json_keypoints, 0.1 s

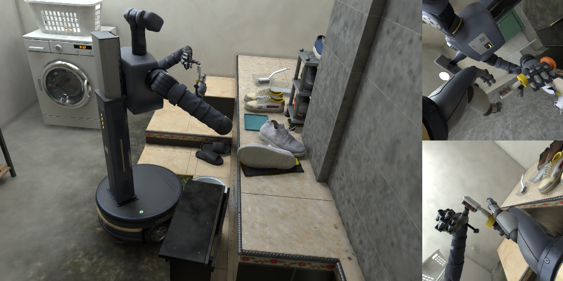R 429 83 854, 2 99 12, 99 -3 12, 0, tips 67 95 77, 21 55 94, 5 46 87, -12 45 82, -29 48 76. L 442 106 955, 16 -99 -2, 99 16 -2, 50, tips 15 -14 124, 23 -79 125, 6 -79 125, -10 -40 66, -22 -39 60. Base. Camera -564 -1437 1564, 51 68 -53, 82 -57 6
{"right": {"points": [427.2, -35.7, 840.6, 419.5, 83.8, 853.2, 439.3, 83.2, 855.7], "thumb": [67.4, 95.4, 77.5], "index": [21.3, 55.5, 93.8], "middle": [5.0, 46.5, 87.4], "ring": [-11.6, 45.1, 82.3], "little": [-29.0, 47.8, 75.6]}, "left": {"points": [423.2, 224.1, 957.3, 476.4, 111.1, 954.2, 407.5, 100.2, 955.9], "thumb": [15.0, -14.5, 124.0], "index": [23.4, -79.4, 124.9], "middle": [6.4, -79.1, 125.0], "ring": [-9.8, -40.3, 65.7], "little": [-21.6, -39.1, 59.5]}, "base": [0.0, 0.0, 0.000]}

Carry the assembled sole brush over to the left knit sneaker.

{"right": {"points": [427.3, -35.7, 840.8, 419.5, 83.8, 853.3, 439.4, 83.2, 855.7], "thumb": [64.1, 95.4, 80.0], "index": [21.7, 53.7, 90.4], "middle": [5.0, 46.1, 82.8], "ring": [-11.6, 45.0, 79.6], "little": [-28.8, 47.6, 75.1]}, "left": {"points": [423.4, 224.0, 957.6, 476.5, 110.9, 954.5, 407.7, 100.0, 956.2], "thumb": [15.0, -15.0, 124.0], "index": [23.5, -79.1, 124.9], "middle": [6.1, -78.6, 125.0], "ring": [-9.8, -40.5, 65.7], "little": [-21.4, -39.4, 59.4]}, "base": [0.0, 0.0, 0.012]}
